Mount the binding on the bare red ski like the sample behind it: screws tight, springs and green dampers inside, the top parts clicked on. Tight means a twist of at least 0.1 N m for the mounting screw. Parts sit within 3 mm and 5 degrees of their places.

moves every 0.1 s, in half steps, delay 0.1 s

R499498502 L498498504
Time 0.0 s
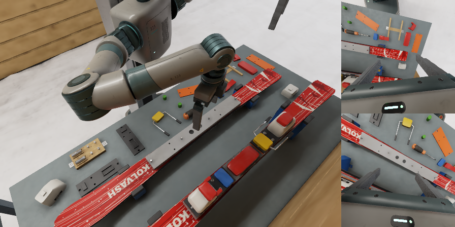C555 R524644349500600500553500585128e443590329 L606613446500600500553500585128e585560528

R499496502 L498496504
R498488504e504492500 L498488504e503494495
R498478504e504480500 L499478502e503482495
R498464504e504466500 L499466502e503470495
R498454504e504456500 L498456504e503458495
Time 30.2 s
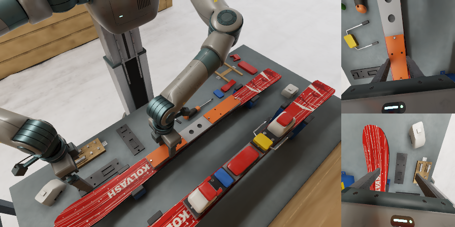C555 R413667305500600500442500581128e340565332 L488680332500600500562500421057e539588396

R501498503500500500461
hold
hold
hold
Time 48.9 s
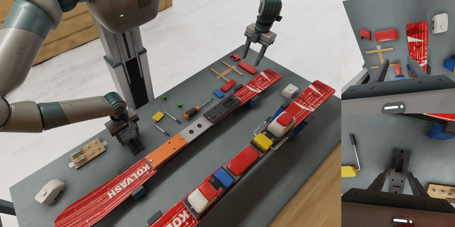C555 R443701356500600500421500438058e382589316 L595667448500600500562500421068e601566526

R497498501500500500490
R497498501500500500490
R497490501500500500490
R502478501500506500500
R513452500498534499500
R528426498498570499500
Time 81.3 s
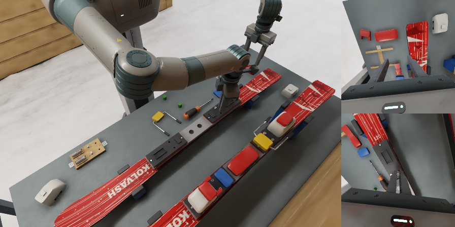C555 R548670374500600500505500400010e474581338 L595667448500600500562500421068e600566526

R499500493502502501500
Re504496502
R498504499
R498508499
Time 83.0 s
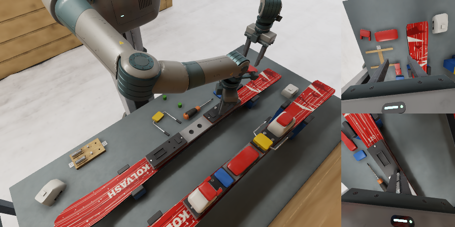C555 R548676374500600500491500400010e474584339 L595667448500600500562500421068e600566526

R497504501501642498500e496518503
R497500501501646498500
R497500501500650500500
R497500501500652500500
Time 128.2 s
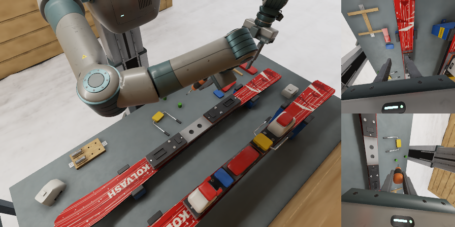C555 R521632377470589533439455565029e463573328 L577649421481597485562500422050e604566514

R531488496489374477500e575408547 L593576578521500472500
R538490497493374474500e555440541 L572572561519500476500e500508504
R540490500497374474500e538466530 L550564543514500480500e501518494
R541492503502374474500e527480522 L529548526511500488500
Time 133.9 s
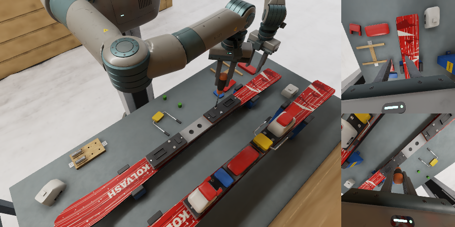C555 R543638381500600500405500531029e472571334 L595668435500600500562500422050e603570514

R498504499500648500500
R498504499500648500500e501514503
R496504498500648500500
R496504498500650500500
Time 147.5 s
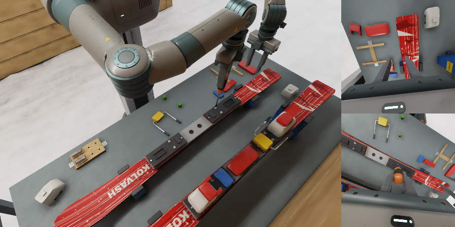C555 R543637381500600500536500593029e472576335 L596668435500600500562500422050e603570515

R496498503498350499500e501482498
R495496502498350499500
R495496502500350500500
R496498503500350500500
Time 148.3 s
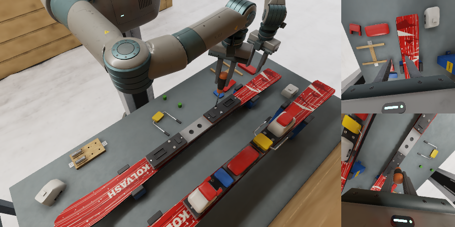C555 R543637381500600500406500533029e472572335 L596668435500600500562500422050e603570515

R494498499500350500500
R494498499498350499500
R496498500498350499500
R496498500500350500500
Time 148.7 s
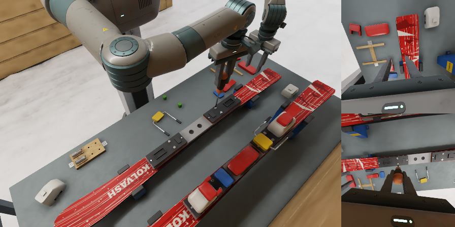C555 R543637381500600500413500450029e471570334 L596668435500600500562500422050e603570515

R496496498500350500500e504490502
R496498498500360500500
R496506500501412498500
R496516500501476498500
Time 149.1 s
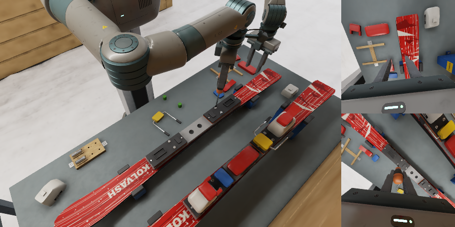C555 R543637381500600500483500401029e471568334 L596668435500600500562500422050e603570515

R496516503500550500500
R497510501500602500500e504510504
R496506503500632500500
R497506501502646501500
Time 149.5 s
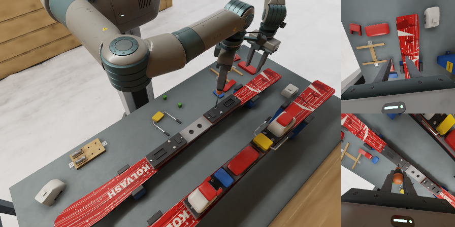C555 R543638381500600500445500417029e471570334 L595668435500600500562500422050e603570515

R497506501502650501500
R499506502502652501500
R499506502500652500500
R499506502500652500500e501514503
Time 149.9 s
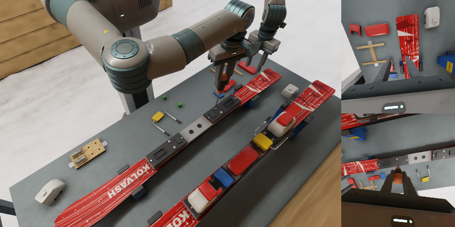C555 R543638381500600500403500476029e471571334 L595668435500600500562500422050e603570514

R497506501500652500500
R498506499500652500500
R498506499502652501500
R498506499503652499500
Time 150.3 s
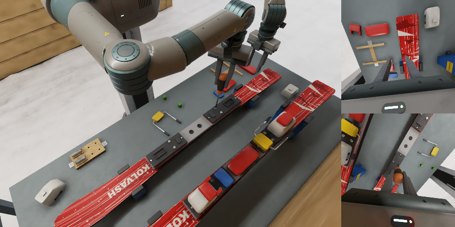C555 R543639381500600499418500557029e472573335 L595668435500600500562500422050e603571515

R498506499501652498500
R497506501500652500500e500522504
R498506499500652500500
R496506498500652500500
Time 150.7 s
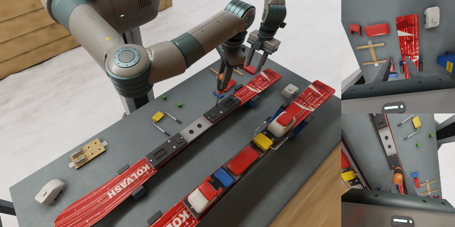C555 R543639381500600500490500599029e472576335 L595668435500600500562500422050e603570515

R496506498501652498500
R496506498501652498500e498524504
R496506498501652498500
R496506498501652498500
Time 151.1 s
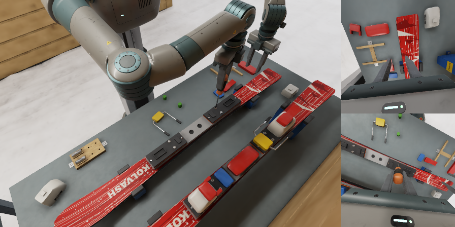C555 R543639380500600500576500565029e471580336 L595668435500600500562500422050e603570514

R496506500500652500500
R496506500500644500500e499528506
R496506500500606500500
hold
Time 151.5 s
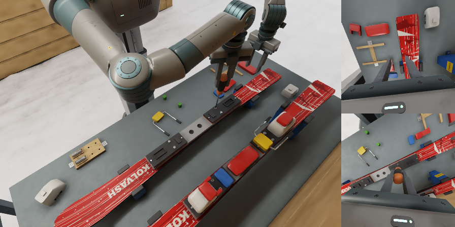C555 R543639380500600500600500492029e471584337 L596668435500600500562500422050e603570514

hold
hold
hold
hold
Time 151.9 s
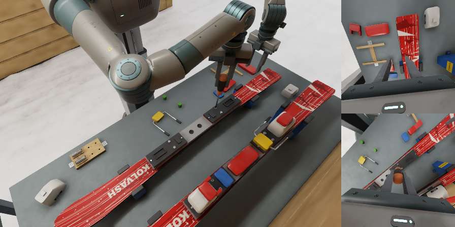C555 R543639380500600500598500482029e471584337 L595668435500600500562500422050e603570514

R497496501500488500500
R497488501500468500500e502478496
R497486501500430500500e501450489
R497486501501392498500e503448490
R496492503501366498500e504460496
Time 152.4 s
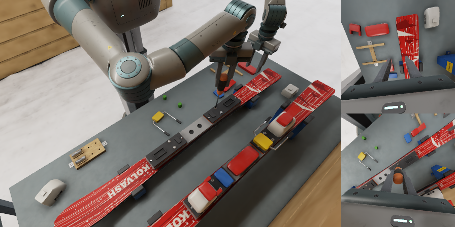C555 R543638380500600500600500498029e471581336 L596668435500600500562500422050e603570514

R496496503500356500500e504476500
R497498501500352500500
R497498501500350500500
R497498501500350500500
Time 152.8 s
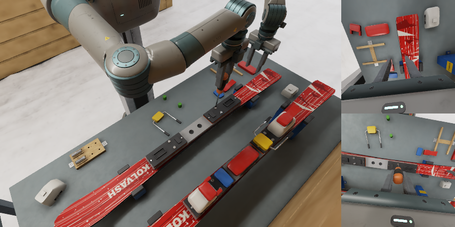C555 R543637381500600500564500577029e471575335 L595668435500600500562500422050e603570514

R497496501498350499500
R496496503498350499500e503482499
R496496503500350500500
R496498503500350500500
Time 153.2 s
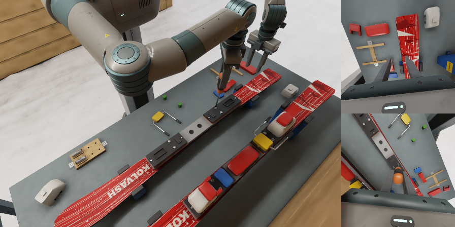C555 R543637381500600500484500599029e472573335 L596668435500600500562500422050e603570515

R496498500500350500500
R495498502501350498500e499486497
R495498502501350498500
R495498502500350500500
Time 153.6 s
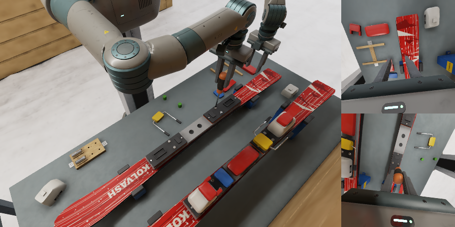C555 R543637381500600500421500561029e472571334 L596668435500600500562500422050e603570515

R496498500498350499500
R496496500498350499500
R496496500500350500500
R496496500500350500500e502490501
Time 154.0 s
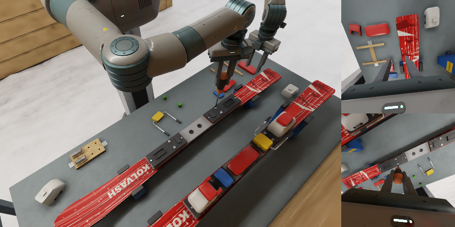C555 R543637381500600500402500480029e472570334 L596668435500600500562500422050e603571515

R496498498500350500500
R496498498501350498500
R496500500501360498500
R496508500500412500500
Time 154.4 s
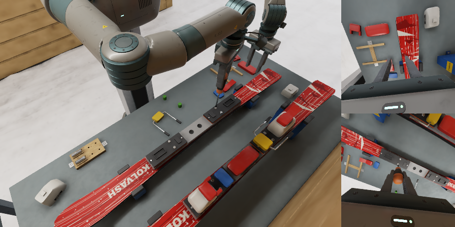C555 R543637381500600500451500413029e471568334 L596668435500600500562500422050e603570515

R496516500500476500500
R497516501500550500500e504512504
R497508501500602500500e504510504
R496506503500634500500e504510504
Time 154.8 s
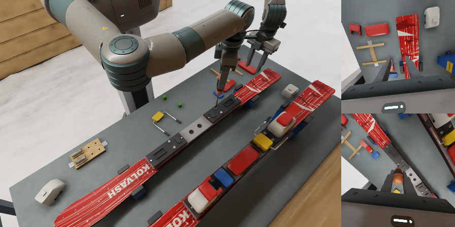C555 R543639381500600500470500405029e471569334 L595668435500600500562500422050e603570515

R497506501500646500500
R497506501500650500500
R497506501502652501500
R497506501500652500500e501516503
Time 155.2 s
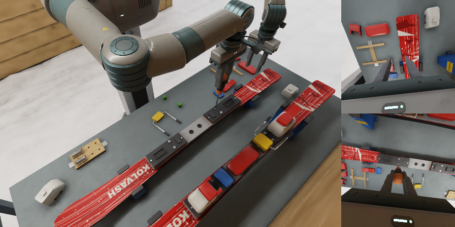C555 R543639381500600500410500456029e471571334 L595668435500600500562500422050e603570514

R497506501500652500500
R497506501500652500500
R498506499500652500500
R498506499502652501500e501516503
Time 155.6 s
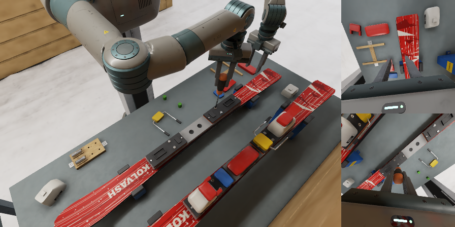C555 R543639381500600500408500539029e472573335 L595668435500600500562500422050e603570514

R498506499502652501500
R498506499500652500500
R498506499500652500500
R496506498500652500500
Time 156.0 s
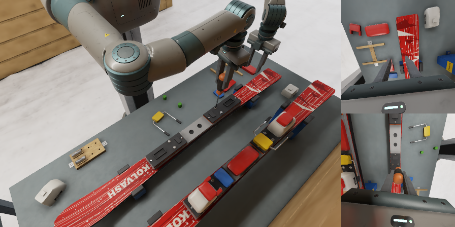C555 R543639381500600500469500595029e472575335 L595668435500600500562500422050e603571515

R496506498501652498500
R496506498501652498500e498524504
R496506498501652498500
R496506498500652500500
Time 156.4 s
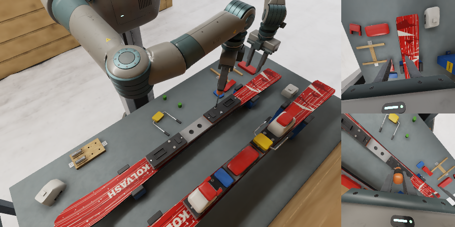C555 R543639380500600500551500586029e471578335 L595668435500600500562500422050e603570514

R496506498500652500500e498522504
R496506500500652500500
R496506500501644498500
R496506500501606498500
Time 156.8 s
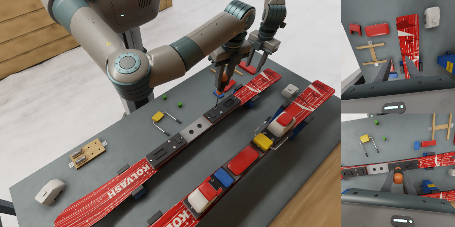C555 R543639380500600500598500517029e471582336 L596668435500600500562500422050e603570514

hold
hold
R497506501500508500500
hold
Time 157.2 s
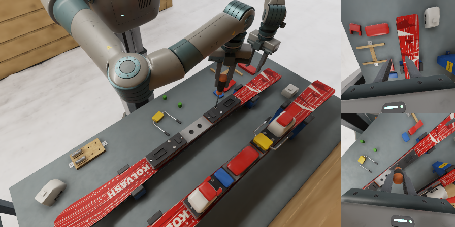C555 R543639380500600500599500483029e471583336 L595668435500600500562500422050e603570514

hold
hold
R496496498500488500500
R498488499500468500500
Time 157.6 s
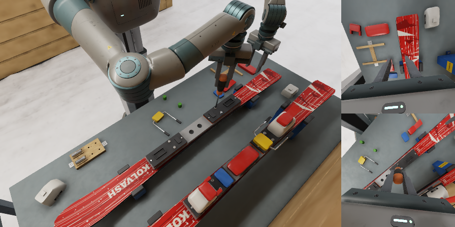C555 R543639380500600500598500482029e471583336 L596668435500600500562500422050e603570514

R498486499500428500500
R497488501500392500500
R496492503500366500500e504474497
R496496503500356500500e504474497
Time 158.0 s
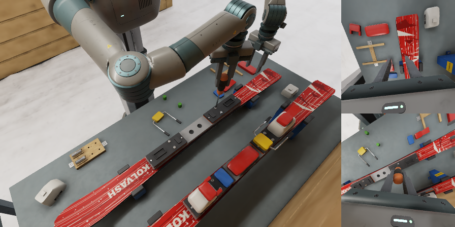C555 R543638380500600500599500515029e471581336 L596668435500600500562500422050e603570515

R497498501500352500500
R499498502500350500500
R497498501500350500500
R496496503501350498500
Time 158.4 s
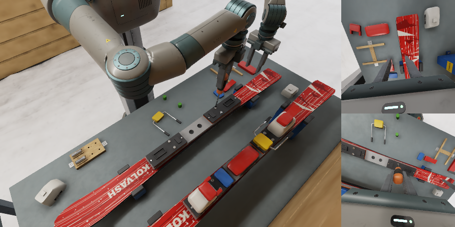C555 R543638380500600500555500583029e471577335 L596668435500600500562500422050e603570515

R496496503501350498500e503482499
R496498503498350499500
R495498502498350499500
R496498503500350500500
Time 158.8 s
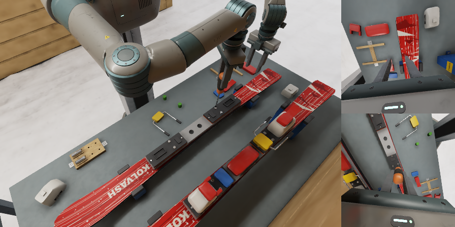C555 R543637381500600500473500596029e471575335 L596668435500600500562500422050e603570515

R495498502500350500500
R496498500500350500500e499484497
R496498500500350500500
R496496500501350498500
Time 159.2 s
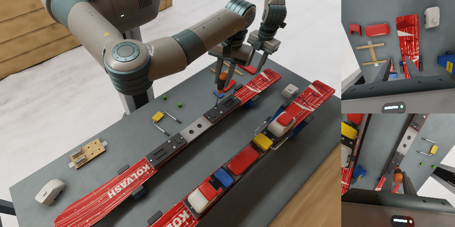C555 R543638381500600500406500533029e472572334 L596668435500600500562500422050e603571515

R496496500501350498500
R496498500501350498500
R494498499498350499500e504488502
R496498500498350499500
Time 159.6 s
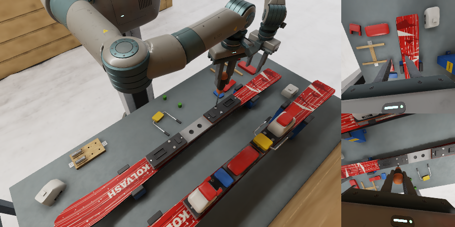C555 R543637381500600500408500460029e471571334 L596668435500600500562500422050e603571515

R496496500498350499500
R496498498500360500500
R496508498500412500500
R496516498500476500500
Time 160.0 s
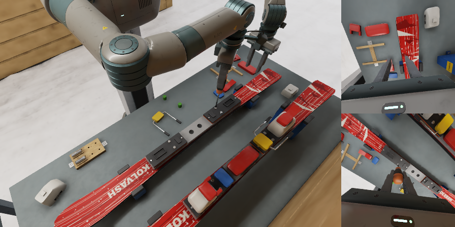C555 R543637381500600500478500403029e471569334 L596668435500600500562500422050e603570515

R497516501500548500500
R497508501500598500500e504510504
R497508501500628500500e504510504
R497508501500642500500
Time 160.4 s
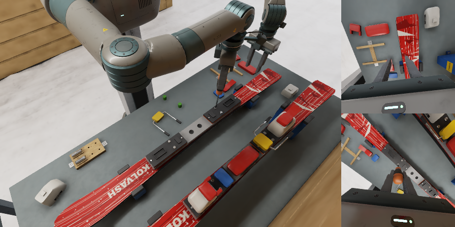C555 R543639381500600500455500411029e471570334 L595668435500600500562500422050e603570514

R497508501500646500500
R497508501500646500500
R497508501500646500500
R497508501500646500500e501516503
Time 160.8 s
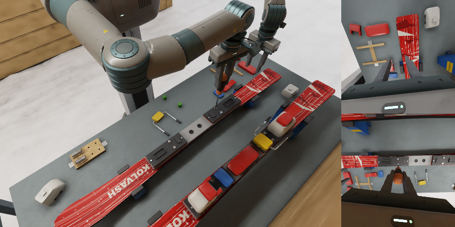C555 R543639381500600500404500472029e471572334 L595668435500600500562500422050e603570514

R498508499500646500500
R498508499500646500500
R498508499500648500500
R498508499500648500500
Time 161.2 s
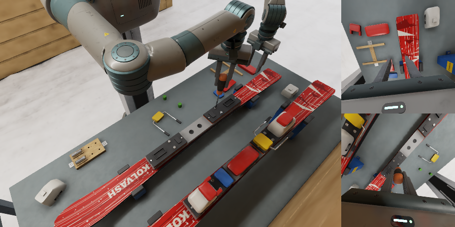C555 R543639381500600500414500551029e471574335 L595668435500600500562500422050e603571514

R498508499500648500500
R496508498500638500500e500522504
R496508498500600500500e499512502
R496508498500556500500e501510503
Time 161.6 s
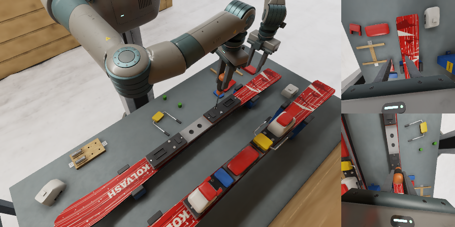C555 R543639381500600500469500595029e471577335 L595668435500600500562500422050e603570514

Re501510503
hold
hold
hold
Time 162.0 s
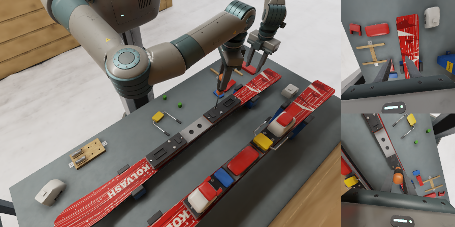C555 R543639381500600500492500600029e471577335 L595668435500600500562500422050e603570514

R496508500500546500500
R496508500500590500500
R496508498500624500500
R496508498500628500500e500520504
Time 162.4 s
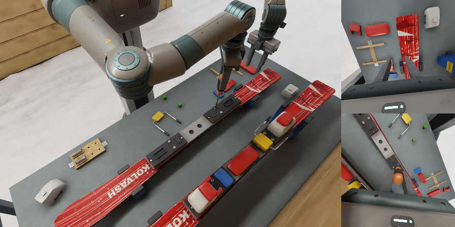C555 R543639380500600500521500598029e471579335 L595668435500600500562500422050e603570514

R496508498500594500500
R496508500500554500500
hold
hold
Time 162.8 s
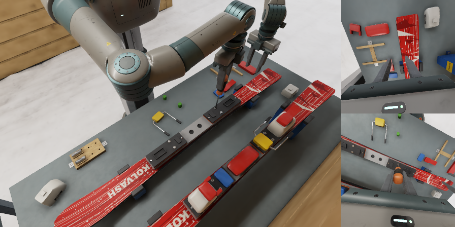C555 R543639380500600500562500578029e471580336 L595668435500600500562500422050e603570514

hold
hold
R496508500500546500500
R496508500500582500500
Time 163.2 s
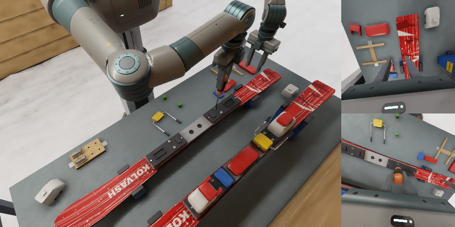C555 R543639380500600500565500576029e471580336 L595668435500600500562500422050e603570514

R496508500500580500500
hold
hold
hold
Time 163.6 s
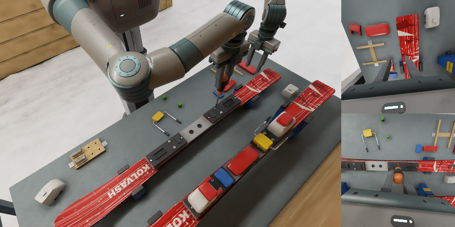C555 R543639380500600500587500549029e471582336 L595668435500600500562500422050e603570514

R496508498500508500500
hold
hold
R497506501500492500500
